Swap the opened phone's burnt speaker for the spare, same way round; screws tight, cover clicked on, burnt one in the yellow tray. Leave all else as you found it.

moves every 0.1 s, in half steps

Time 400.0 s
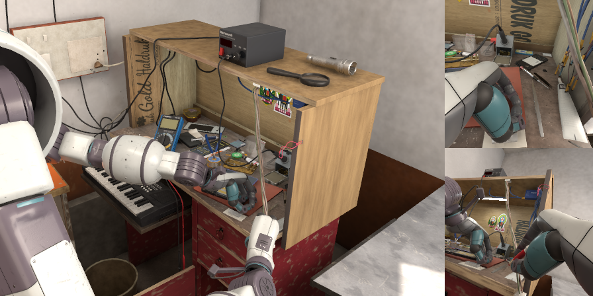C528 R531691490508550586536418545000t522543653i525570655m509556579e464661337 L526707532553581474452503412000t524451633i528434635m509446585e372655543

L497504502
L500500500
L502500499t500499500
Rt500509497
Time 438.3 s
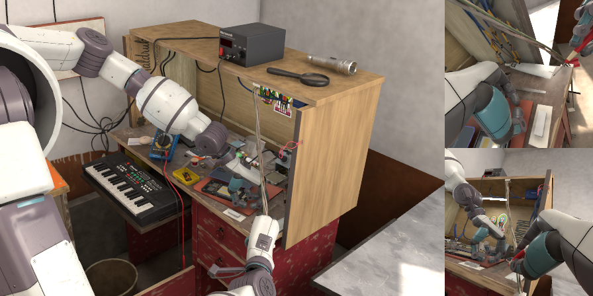C528 R531691490508550586536418545000t523543653i525570655m509556579e464661337 L524707533501599487400502506000t525455633i527429635m508446593e404596571

L500504500
L500504500
Rt501509497 L500504500
hold
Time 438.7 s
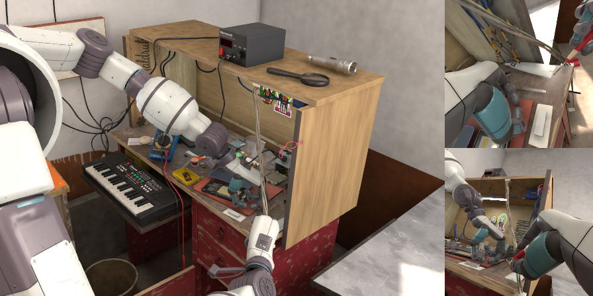C528 R531691490508550586536418545000t523543653i525570655m509556579e464661337 L525708533501599487400502506000t525455633i527429635m508446593e404596571

L500504500
L500500500
Lt499500501
hold
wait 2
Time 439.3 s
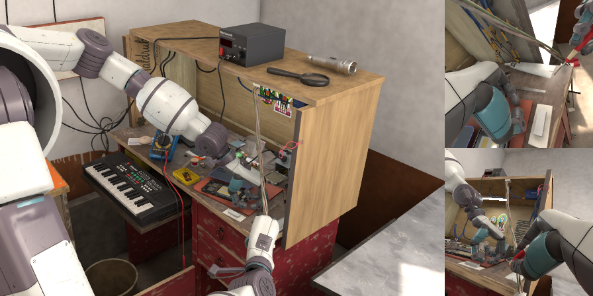C528 R531691490508550586536418545000t523543653i525570655m509556579e464661337 L525708533501599487400502506000t524455633i527429635m508446593e404596571

hold
L501502502498500501500
L501504502
L501506502
hold
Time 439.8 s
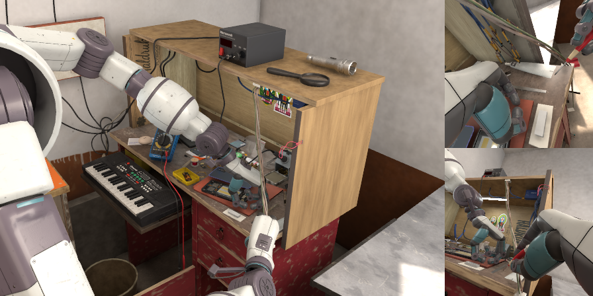C528 R531691490508550586536418545000t523543653i525570655m509556579e464661337 L525708533501599487400502506000t524455633i527429635m508446593e404596571

L500506500
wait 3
Lt500501501
hold
L500506500499500498500
hold
hold
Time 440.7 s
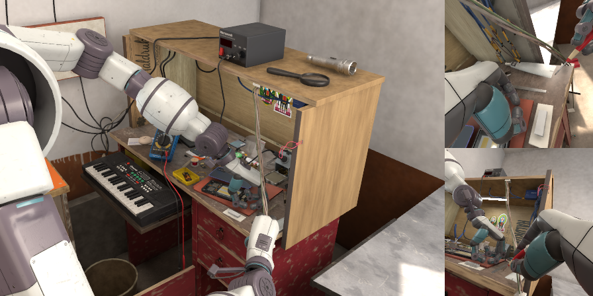C528 R531691490508550586536418545000t523543653i525570655m509556579e464661337 L525708533502599486400503506000t524455633i527429635m508446593e404596571

L501504497502500503500
L501504497506500506500t499502502
hold
Li500499501
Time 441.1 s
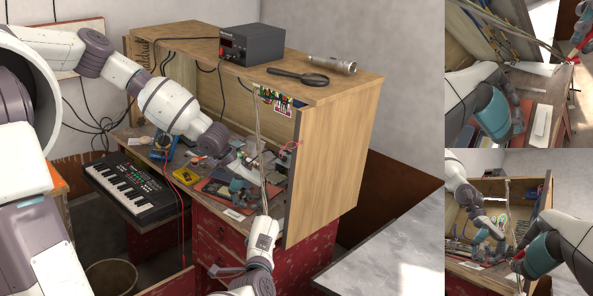C528 R531691490508550586536418545000t523543653i525570655m509556579e464661337 L525708533499599489400500506000t524455633i527429635m508446593e405596570

hold
hold
Rt500509498i501491497
hold
hold
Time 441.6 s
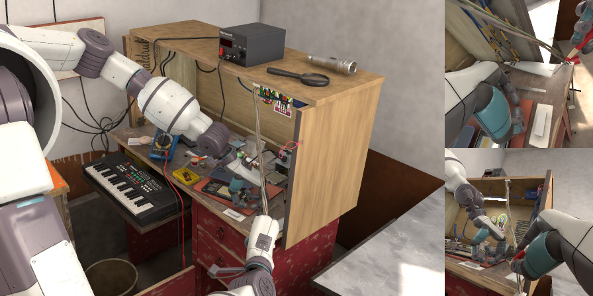C528 R531691490508550586536418545000t522543653i525570655m509556579e464661337 L525708533499599489400500506000t524455633i527429635m508446593e405596570

Lt500497500i500503500
Lt500496500i500505500
hold
Lt500496500i501504500
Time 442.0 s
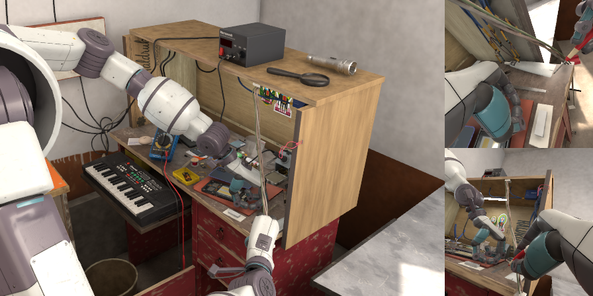C528 R531691490508550586536418545000t522543653i525570655m509556579e464661337 L525708533499599489400500506000t524452633i527431635m508446593e405596570

L499506498501500502500t500501500i500501500
Lt500498499i500503499m500500498
Lt501497498i501504498m500501496
hold
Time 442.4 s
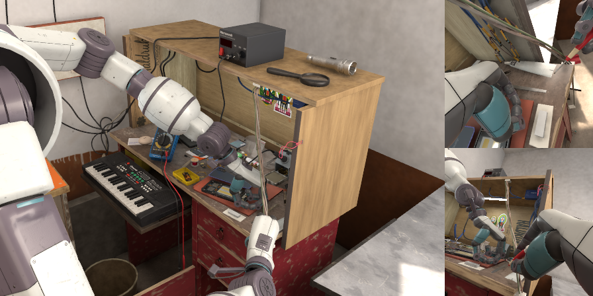C528 R531691490508550586536418545000t522543653i525570655m509556579e464661337 L525708533499599489400500506000t524450633i528434635m508446591e405596570

L499504498m500500496
Lm500500496
Lm500500496
Lm500500496
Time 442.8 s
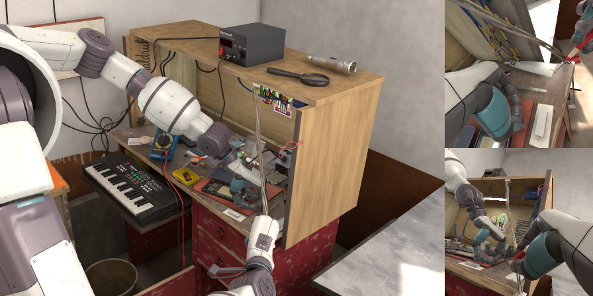C528 R531691490508550586536418545000t522543653i525570655m509556579e464661337 L525708533499599489400500506000t525450632i528434635m508446586e405596570

Lm501500496
Lm501500496
Lm500500497
Lm500499498
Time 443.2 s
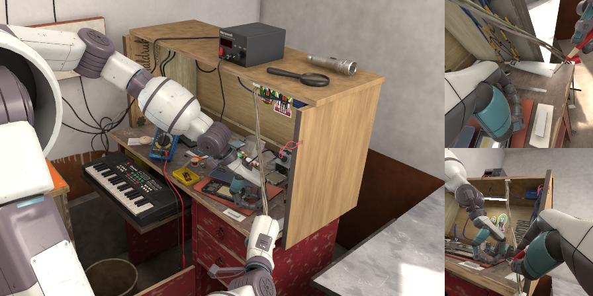C528 R531691490508550586536418545000t522543653i525570655m509556579e464661337 L525708533499599489400500506000t525450632i528434635m509446581e405596570

Lm500499498
Lm500498498
L499502498
L499500498
L499498498
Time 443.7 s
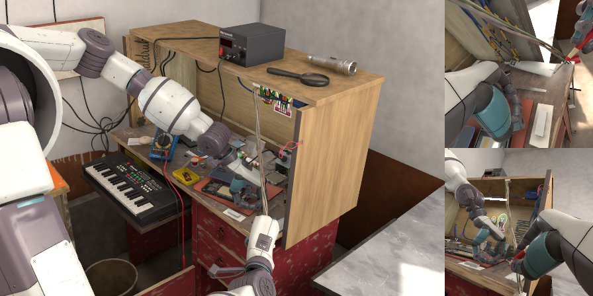C528 R531691490508550586536418545000t522543653i525570655m509556579e464661337 L525708533499599489400499506000t525450632i528434635m509444578e405596570

Lt500498499
L500496500t500499500i500501500m500501502
L500496500m500501504
L500496500m500501505
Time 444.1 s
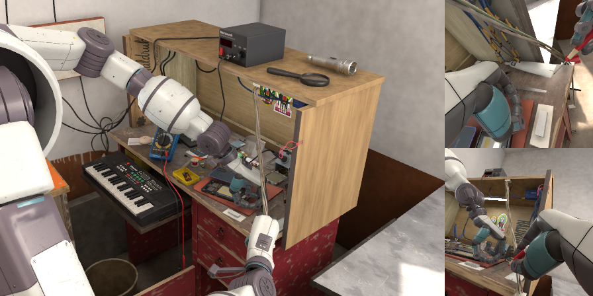C528 R531691490508550586536418545000t522543653i525570655m509556579e464661337 L525707533499599489400499506000t524451633i528434635m509445580e405595570

L500498500i500502499
Lt500498499
Li500503499
Lt500497499m500500499
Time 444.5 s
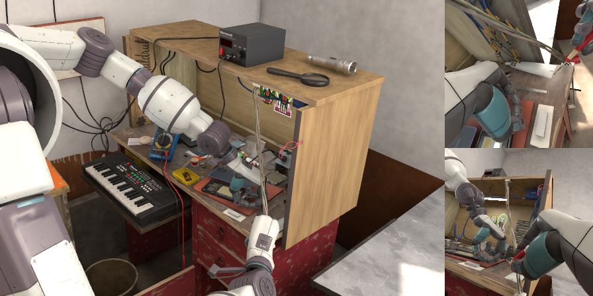C528 R531691490508550586536418545000t522543653i525570655m509556579e464661337 L525707533499599489400499506000t524451633i528434635m509445584e405595570

Li500503498m500499498
Lt501496498i501503498m500499497
Lt500499499i500501499
Lm500501501
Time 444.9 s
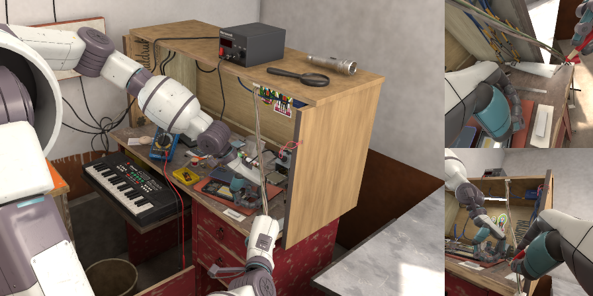C528 R531691490508550586536418545000t522543653i525570655m509556579e464661337 L525707533499599489400499506000t524450633i528434635m509444581e405595570

Lm500501503
Lm500501503
Lm500500502
hold
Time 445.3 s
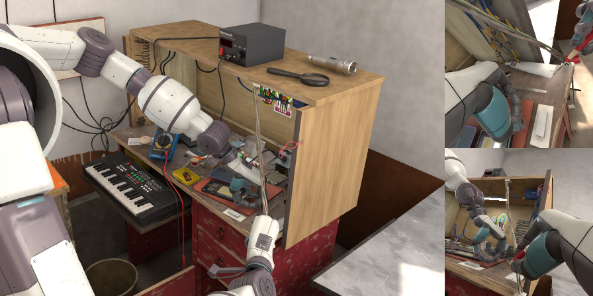C528 R531691490508550586536418545000t522543653i525570655m509556579e464661337 L525707533499599489400499506000t524451633i528434635m509446584e405595570

L500498500m500500501
L500492500
L500488500502502499500
L498490497513504498500
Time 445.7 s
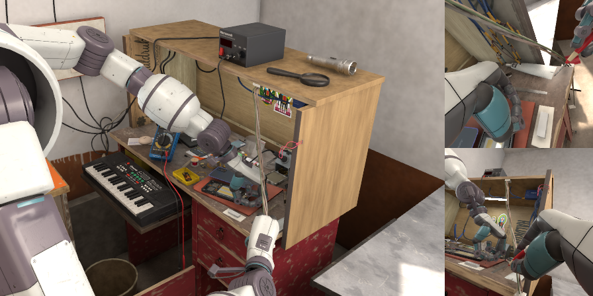C528 R531691490508550586536418545000t522543653i525570655m509556579e464661337 L525706533499599490400500506000t524451633i528434635m509446585e404594571

L497496495525506498500
L497498492533506495500
L498498494534508494500
L498498494533508495500e506508494
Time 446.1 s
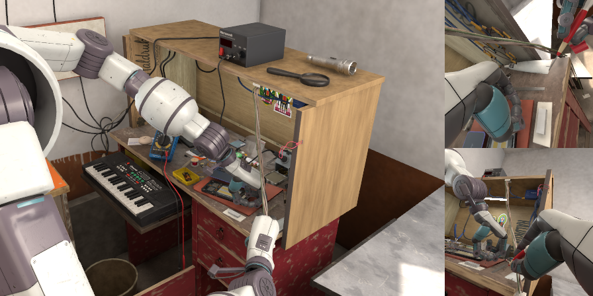C528 R531691490508550586536418545000t522543653i525570655m509556579e464661337 L524705533502600510401501511000t524451633i528434635m509446585e404596570

L499494496534508497500
L499496496536508496500
L498500494536508496500
L498500494533508495500
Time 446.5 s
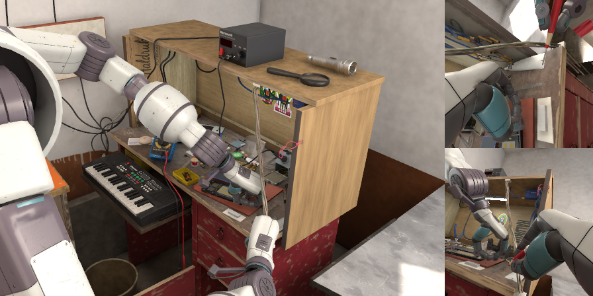C528 R531691490508550586536418545000t522543653i525570655m509556579e464661338 L524704533507593535402500518000t524451633i528434635m509446585e406598569

L498498494530506495500
L499500496519504497500
hold
hold
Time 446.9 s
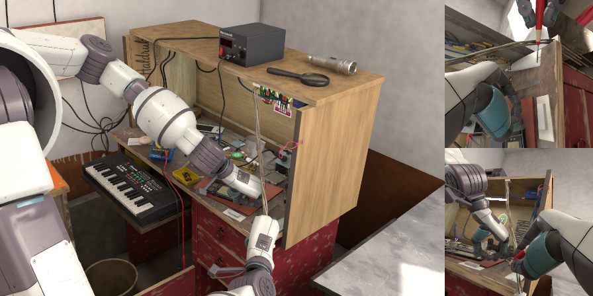C528 R531691490508550586536418545000t522543653i525570655m509556579e464661337 L525703533510589545402500520000t524451633i528434635m509446585e407600567

hold
Rt502509497 L499500506487496502500t500499500m500500501e497490507
L499500510473494503500t500501500i500499500m500500503
L500498514466492506500t500504500i499496500m500501504
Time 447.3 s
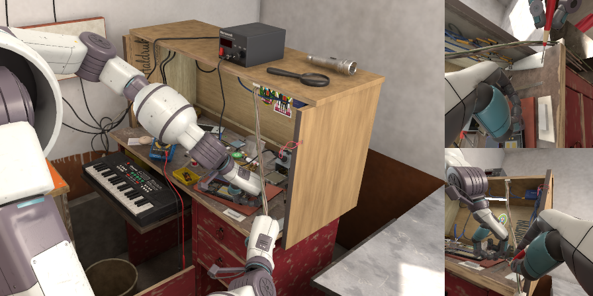C528 R531691490508550586536418545000t522543653i525570655m509556579e464661337 L524704534507593535402501517000t524451633i528433635m509446587e406598569

L499500513464492504500t500505500i499494500m500502505
L502500513464492504500m500501504
L500502512464492504500
L500500512464492504500m500499502
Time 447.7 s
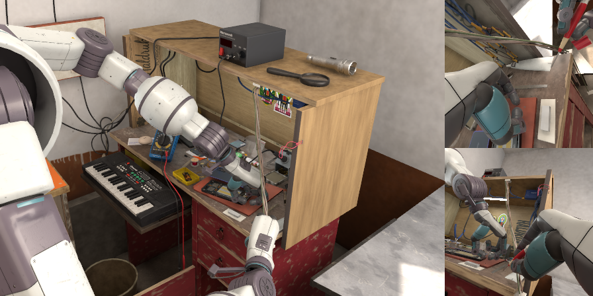C528 R531691490508550586536418545000t522543653i525570655m509556579e464661337 L524704535503599515401501512000t524456633i527428635m509447591e404595571

L499500513464492504500
L500502514466494503500m499499501e505472504
L500504512471494502500e510476501
L503502508481496500500t500499500
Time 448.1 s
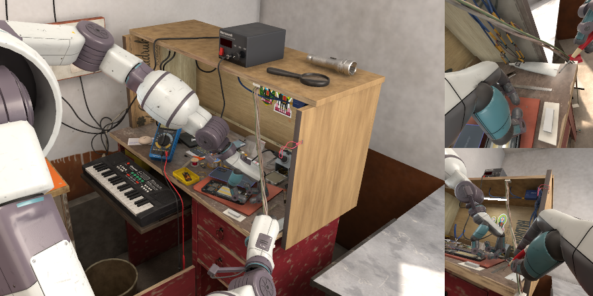C528 R531691490508550586536418545000t522543653i525570655m509556579e464661338 L524704536500600490400501507000t524456633i527427635m508446593e404591572

L499508503491498501500
hold
hold
hold
hold
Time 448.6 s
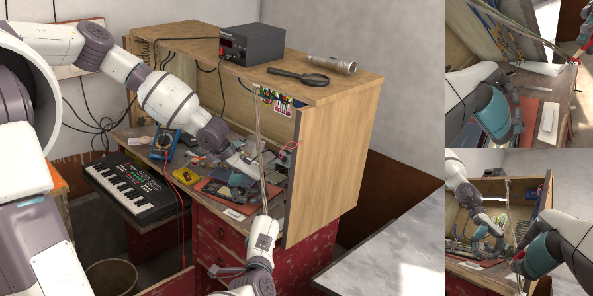C528 R531691490508550586536418545000t522543653i525570655m509556579e464661337 L524705536500599488400501506000t524455633i527427635m508446593e405591572

L495480508509500492500
L492458517517500482500
L491450523525500472500e412554526
L490460525527500468500e398592516
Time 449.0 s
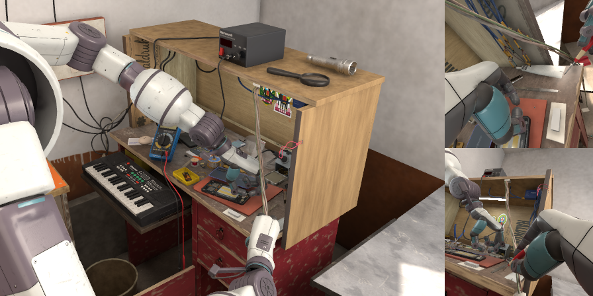C528 R531691490507550586536418545000t522543653i525570655m509556579e464661337 L524700539508600496401508507000t524455633i527427635m508446593e395594575

L494468528529500464500
L505466523533502459500
L513470513537502457500
L516476506537500457500
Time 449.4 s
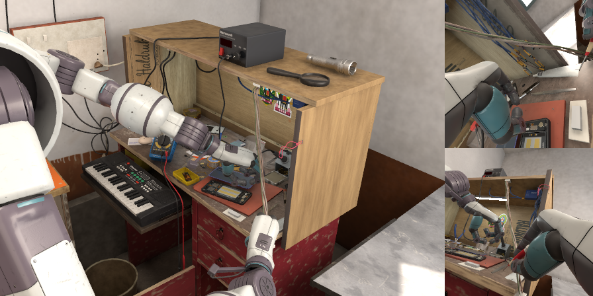C528 R531691490508550586536418545000t522543653i525570655m509556579e464661337 L525692544533593516406531512000t524455633i527427635m508446593e378615574

L521478503537500457500e447622441
L525480503537500457500e458622427
L536480508535500458500e473618418
L549480513531500463500
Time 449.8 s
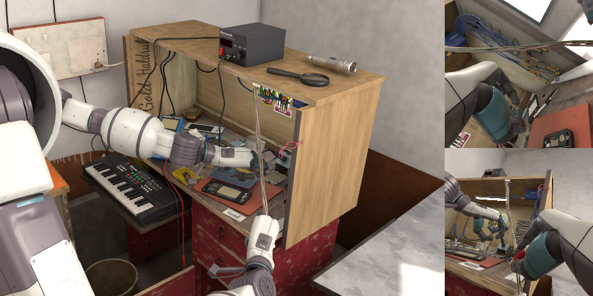C528 R531691490507550586536418545000t522543653i525570655m509556579e464661337 L532685547559571538420555524000t524455633i527427635m508446593e370637562

L560482516527500468500e519592411
L565490512523498473500e534584406
L566504507521498477500e544584391
L569520496515500483500e557570396
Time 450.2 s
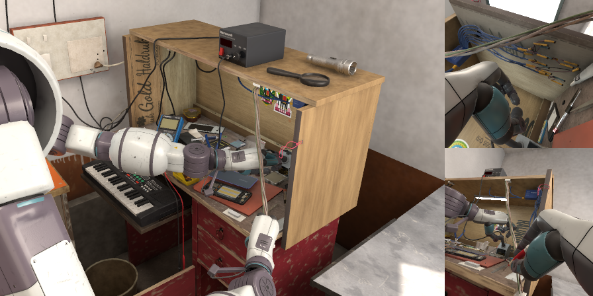C528 R531691490508551586536418545000t522543653i525570655m509556579e464661337 L545682550571551548431564533000t524455633i527427635m508446593e376653545

L560526490510500489500e557536427
L537518490
hold
hold
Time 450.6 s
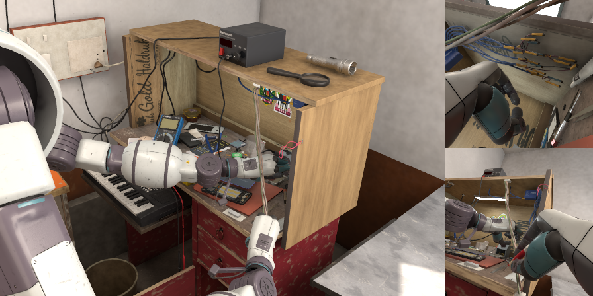C528 R531691490508550586536418545000t522543653i525570655m509556579e464661337 L553684549573546550434566536000t524455633i527427635m508446593e384657535

hold
hold
hold
L502502499
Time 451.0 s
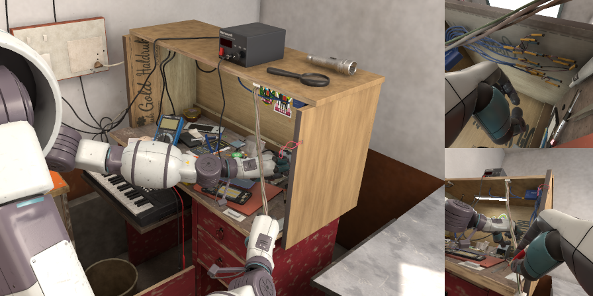C528 R531691490508550586536418545000t522543653i525570655m509556579e464661338 L553685549573546550434566536000t524455633i527427635m508446593e384657535

hold
hold
hold
L474502493496500505500e474500515
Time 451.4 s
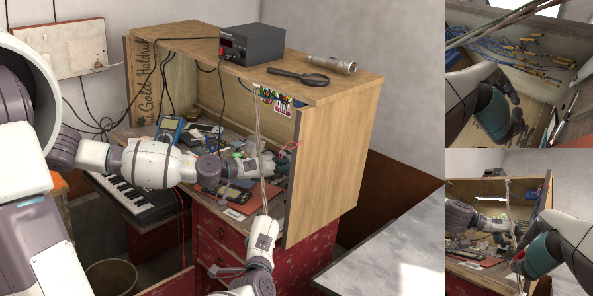C528 R531691490508550586536418545000t522543653i525570655m509556579e464661337 L553685549573546550434566536000t524455633i527427635m508446593e384657535

L447504489492500510500e450484544
L432508487486500516500e445454581
L434506490483500521500e458434594
L439516487477500527500e471424591
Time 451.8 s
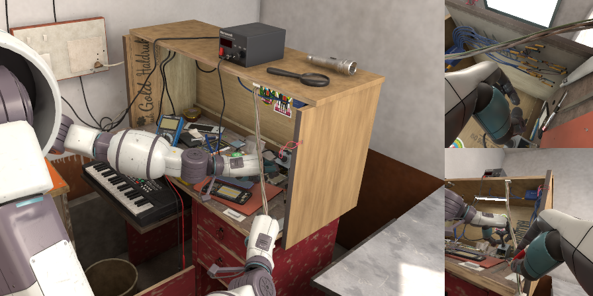C528 R531691490508550586536418545000t522543653i525570655m509556579e464661337 L539687546567559545426561529000t524455633i527427635m508446593e374650548

L447520484471500533500e488412589
L456518483467500538500
L460522483465500542500
L466524481463500543500
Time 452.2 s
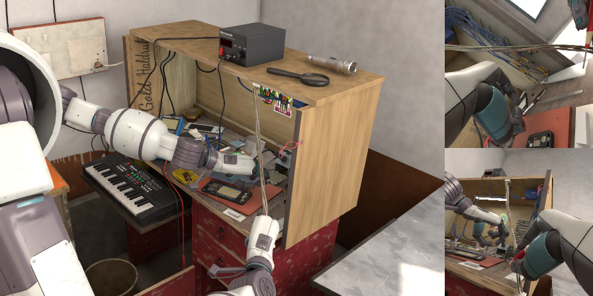C528 R531691490508550586536418545000t522543653i525570655m509556579e464661338 L530693541549582530413546517000t524455633i527427635m508446593e374633564

L474524481462500544500
L481524481463500546500
L486526483463500543500
L491526487467500541500e581388522
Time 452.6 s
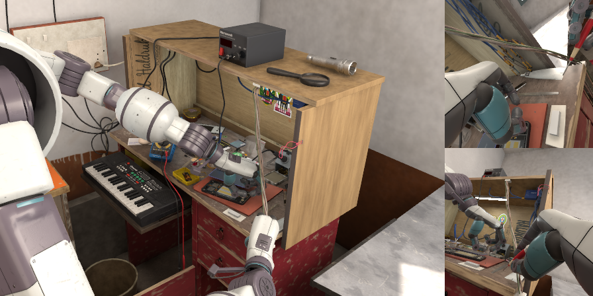C528 R531691490508550586536418545000t522543653i525570655m509556579e464661338 L525698537526596510404525510000t524455633i527427635m508446593e385613573

L497526495471500536500e582398509
L504520502475498531500e581408500
L506522506477498527500e570434490
L506514506483500521500e550462489
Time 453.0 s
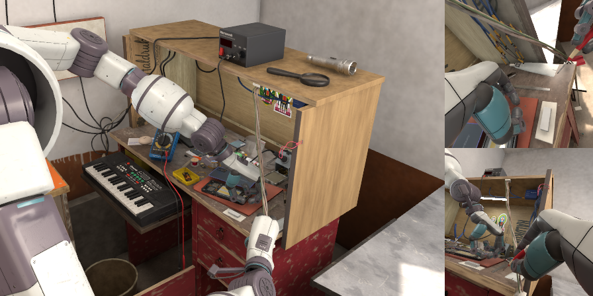C528 R531691490508550586536418545000t522543653i525570655m509556579e464661337 L523705536502600491400503506000t524455633i527427635m508446593e399596573

Le523482492
hold
hold
hold
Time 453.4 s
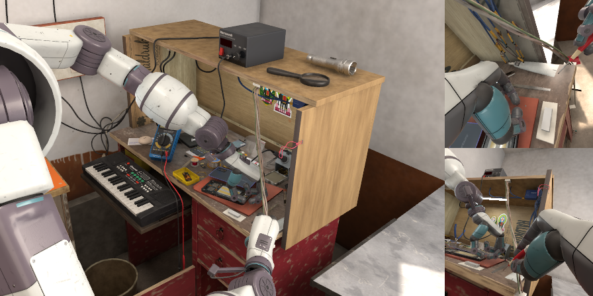C528 R531691490508550586536418545000t522543653i525570655m509556579e464661338 L523705536499599489400500507000t524455633i527427635m508446593e402594572

L502502499
L503500498
L502500492
L502500484
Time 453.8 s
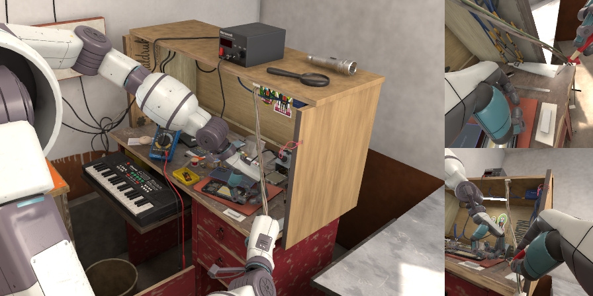C528 R531691490508550586536418545000t522543653i525570655m509556579e464661338 L524705535499599489400500507000t524455633i527427635m508446593e402594572

L502502482
L504502483
L502504489
L501504494
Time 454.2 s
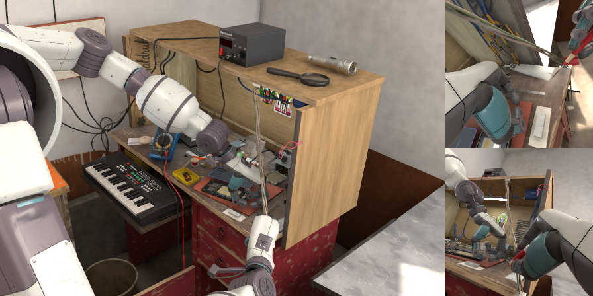C528 R531691490508550586536418545000t522543653i525570655m509556579e464661338 L524705532499599489400500507000t524455633i527427635m508446593e403595571

L500504500
hold
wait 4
L498500501
hold
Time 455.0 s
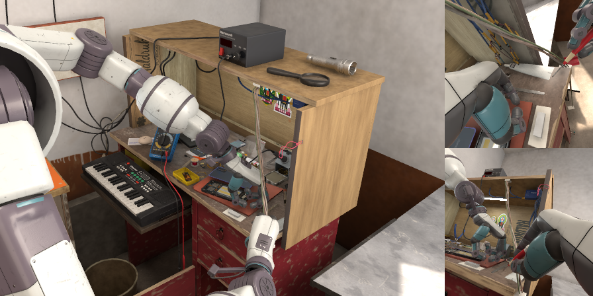C528 R531691490508550586536418545000t522543653i525570655m509556579e464661338 L524706532499599489400500507000t524455633i527427635m508446593e403596571

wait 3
L500502500
L500504500
L500506500
L500506500
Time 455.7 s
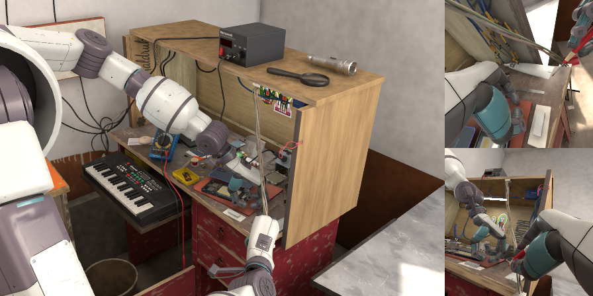C528 R531691490508550586536418545000t522543653i525570655m509556579e464661338 L524706532499599489400500507000t524455633i527427635m508446593e403596571

L500506500
hold
L502502499
L502502499
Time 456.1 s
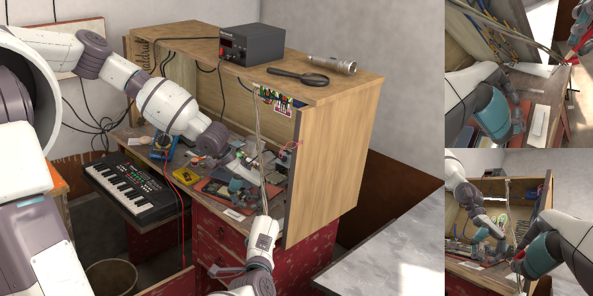C528 R531691490508550586536418545000t522543653i525570655m509556579e464661338 L524707532499599489400500507000t524455633i527427635m508446593e403597570

L500504500
hold
L500504500
L500504500
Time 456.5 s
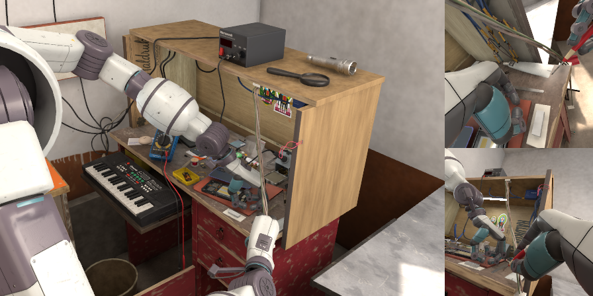C528 R531691490508550586536418545000t522543653i525570655m509556579e464661338 L524708532499599489400500507000t524455633i527427635m508446593e403597570

L500504500
L500500500
Lt501498499i501502499m500500498
Lt501497499i501504499m501500496
hold
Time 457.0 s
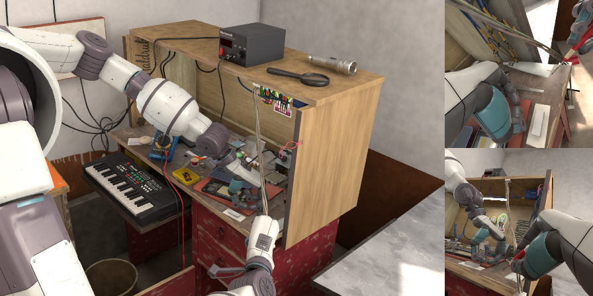C528 R531691490508550586536418545000t522543653i525570655m509556579e464661338 L524708532499599489400500507000t524453632i528430634m509446590e403597570

Lt500498499m500500496
Lt500498500i500501500m500500496
Lt499503502i499497502m500500505
L500502500499498498500
